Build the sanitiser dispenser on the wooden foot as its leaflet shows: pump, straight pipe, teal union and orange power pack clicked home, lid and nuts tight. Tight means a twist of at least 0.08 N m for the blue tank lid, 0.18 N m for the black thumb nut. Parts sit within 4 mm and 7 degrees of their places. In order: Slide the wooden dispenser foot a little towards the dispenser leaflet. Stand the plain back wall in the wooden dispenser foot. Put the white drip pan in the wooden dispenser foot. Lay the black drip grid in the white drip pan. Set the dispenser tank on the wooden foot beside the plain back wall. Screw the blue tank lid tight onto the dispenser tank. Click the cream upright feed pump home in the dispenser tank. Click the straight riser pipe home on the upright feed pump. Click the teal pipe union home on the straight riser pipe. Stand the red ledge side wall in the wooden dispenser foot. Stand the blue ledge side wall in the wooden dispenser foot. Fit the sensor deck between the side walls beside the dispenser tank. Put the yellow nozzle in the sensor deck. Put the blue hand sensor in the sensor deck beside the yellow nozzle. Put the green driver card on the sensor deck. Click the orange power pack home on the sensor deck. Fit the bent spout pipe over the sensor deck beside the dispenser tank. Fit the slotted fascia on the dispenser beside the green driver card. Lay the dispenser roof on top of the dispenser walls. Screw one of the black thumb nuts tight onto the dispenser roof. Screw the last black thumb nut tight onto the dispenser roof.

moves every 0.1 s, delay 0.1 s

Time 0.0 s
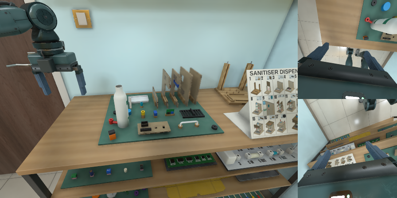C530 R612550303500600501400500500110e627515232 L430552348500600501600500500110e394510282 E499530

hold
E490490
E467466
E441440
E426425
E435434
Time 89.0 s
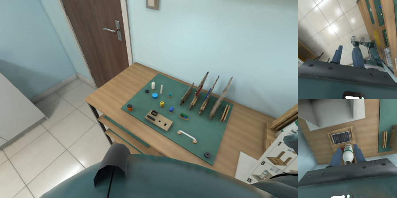C548 R652594307493599490417500556038e630529244 L399558280500600501598500521030e365528216 E488548

B503502554
B503502562
B503502566
B502502563
B502502555
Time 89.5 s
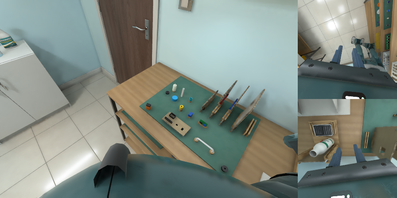C548 R652594307493599490417500556038e631529243 L399558280500600501598500521030e365528217 E488548

B502502542
B501501526
hold
hold
hold
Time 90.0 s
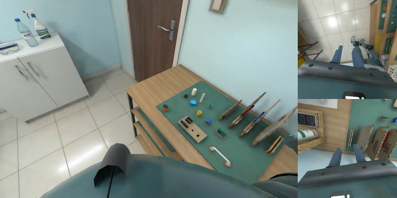C548 R652594307493599490417500556038e631529243 L399558280500600501598500521030e365528218 E488548

hold
hold
hold
hold
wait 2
R489500505500496500512
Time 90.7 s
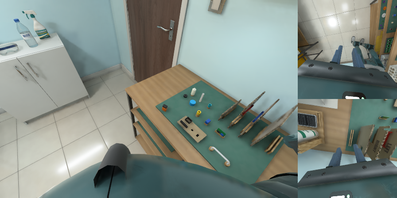C548 R652594307493599490417500556038e631529243 L399558280500600501598500521030e365528217 E488548

R477501512501492500500
R465503519501487500500
R457505523502483500500
R452507525502482501500
R452507526502482501500
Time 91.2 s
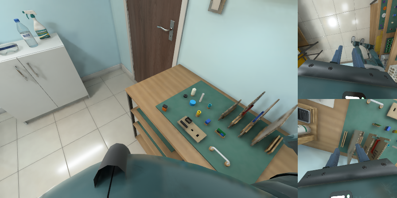C548 R636596315496599491407499536050e631531248 L399558280500600501598500521030e365528217 E488548

R453508527502482501500
R455509527502482500500
R455510529502481500500
R457511530502482501500
R458512531502481501500
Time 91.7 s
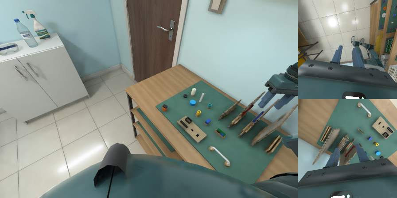C548 R611600330498600493400498503050e629538264 L399558280500600501598500521030e365528218 E488548

R460513532502481500500
R463515533502481500500
R465516534502482501500
R466517535502481501500e479516537
R469517535503481500500e477512536
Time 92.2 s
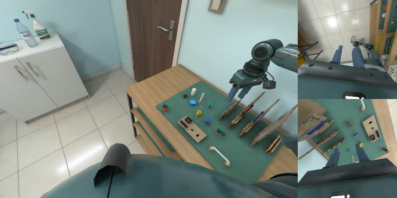C548 R590608348499600495405497468050e620548285 L399558280500600501598500521030e365528217 E488548

R471518537503481500500
R472521538502482500500
R473526537502482500500
R476530535502483501500
R479537531502485501500
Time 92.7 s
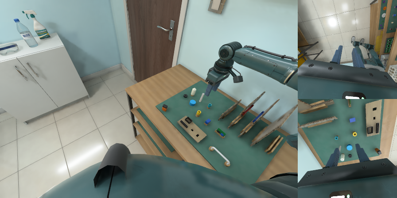C548 R574622370499600499424499434050e604557303 L399558280500600501598500521030e365528217 E488548

R483543525502488500500
R489548517502491500500
R494547511502495500500
R498537505501498500500
R500522502
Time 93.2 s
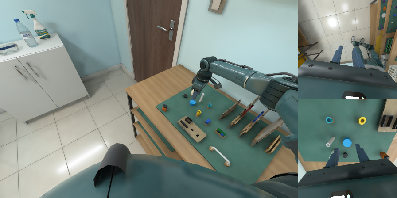C548 R568644379499600500435500424050e588567310 L399558280500600501598500521030e365528217 E488548

R501511501
R500507500
hold
hold
R501500500
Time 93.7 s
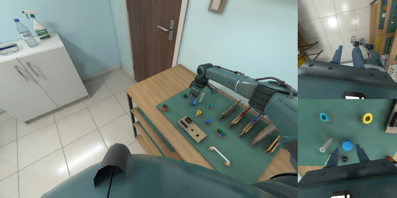C548 R568648379499600501435500424050e586569310 L399558280500600501598500521030e365528218 E488548

hold
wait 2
R500508500500499500496
R500515500
R499518500
R499517500
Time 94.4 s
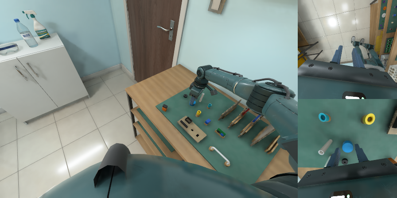C548 R568654379499600501435500424046e583571311 L399558280500600501598500521030e365528217 E488548

R500511499
hold
hold
R500499500500500500495
hold
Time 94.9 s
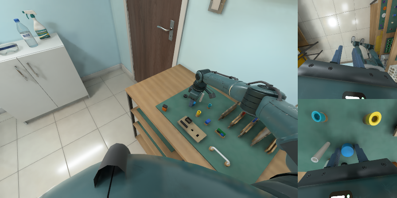C548 R568656379499600501435500424041e581573311 L399558280500600501598500521030e365528218 E488548

R500500500500500500495
hold
R500500500500500500495
hold
hold
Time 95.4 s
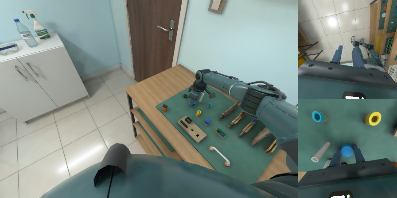C548 R568656379499600501435500424035e581573311 L399558280500600501598500521030e365528218 E488548

R500500500500500500505
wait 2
R500488500
R501473500e517485500
R503460498e525478498
R505453494499499500500
R509449491499498500500
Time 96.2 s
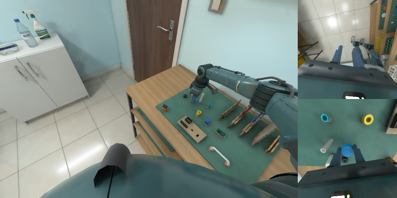C548 R569644379500600501436501424035e591565309 L399559280500600501598500521030e365529217 E488548

R512449488499497500500
R517452483500496500500
R521457479500494500500
R526462475499493500500
R529467471499493500500
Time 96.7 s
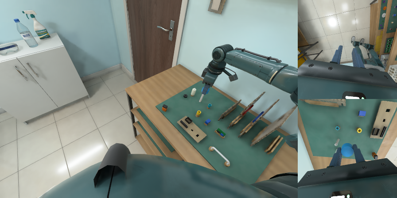C548 R577618370500600501442501419035e609554299 L399559280500600501598500521030e365529217 E488548

R532473468499492501500
R535479466499491501500
R537484464500491500500
R537488464500491500500
R538491463499491500500
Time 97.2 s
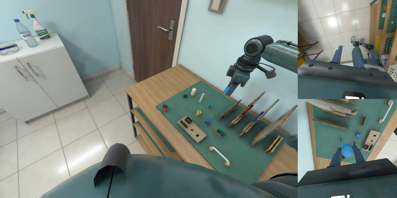C548 R598605350500600501457501410035e624545279 L399558280500600501598500521030e365529217 E488548

R539493463499491500500
R538494463500490500500
R538494463500490500500
R539494462500491500500e507482459
R538494463500491500500e504486460
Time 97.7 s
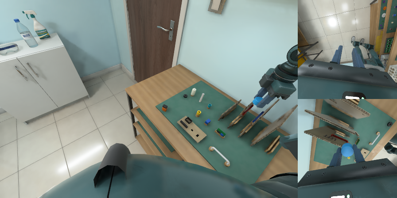C548 R616602331500600501472501404035e631534256 L399558280500600501598500521030e365529217 E488548

R539494463500490500500e501486462
R538494463499490500500e499486463
R538494463499491500500
R539494463500491500500
R539495462500492500500
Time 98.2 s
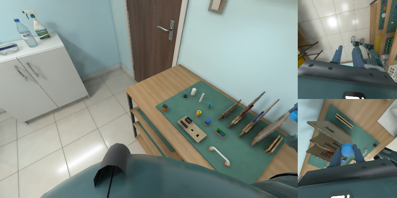C548 R637599311500600501490501401035e630527236 L399558280500600501598500521030e365528217 E488548

R539495462500492499500
R538496463500493499500
R539496463500493500500
R539496463500494500500e495502481
R539497463500495500500
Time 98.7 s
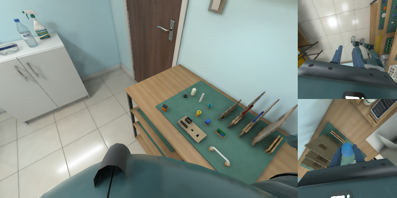C548 R658596290500600501503501400035e627525223 L399558280500600501598500521030e365528217 E488548

R538498463500495500500
R538498462499496499500
R538498463499497499500
R538498463500497500500
R538501464500498500500
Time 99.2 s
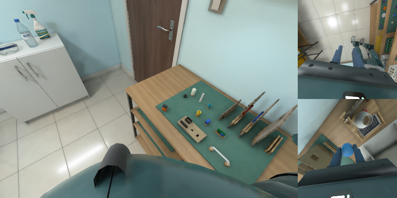C548 R679595270500600501511501401035e626527219 L399558280500600501598500521030e365529217 E488548

R534504467
R523507478
R511510490500499499500
R504509498
R501506500
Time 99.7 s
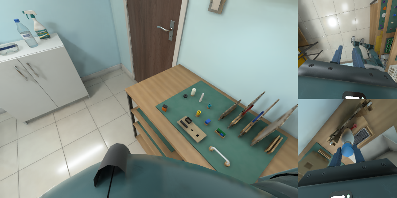C548 R691598258500600501513501401035e627531221 L399558280500600501598500521030e365529217 E488548

R500504500
hold
hold
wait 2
R500501500
R500503500500500501500
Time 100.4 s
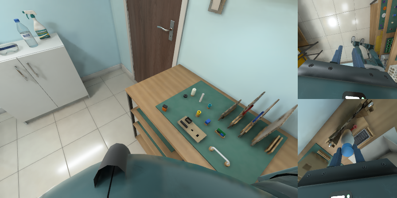C548 R692600258500600501513501401035e627531221 L399558280500600501598500521030e365528217 E488548

R500505500
R500505500
R500505500
R500505500
R501505500
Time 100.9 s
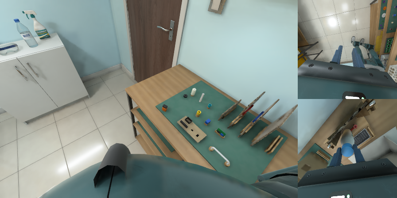C548 R692603258499600501513501401035e627533222 L399558280500600501598500521030e365528217 E488548

R501505500
R500505500
R499505500
R500505500
R500505500
